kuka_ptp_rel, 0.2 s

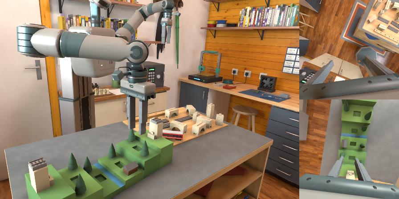R joints 100 70 -103 89 -86 86 -44, 574 -545 165, 2 0 -100, -89 46 -1, 47. L joints -5 124 30 119 -50 92 -140, 388 401 434, 0 0 -100, 0 -100 0, 128. Torso joints 779. Base. Camera 835 -1153 470, -32 90 -29, 94 35 4

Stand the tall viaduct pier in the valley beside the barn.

R: PTP_REL {A1 1.06, A2 -1.54, A3 0.67, A4 5.74, A5 0.16, A6 1.27, A7 8.82}
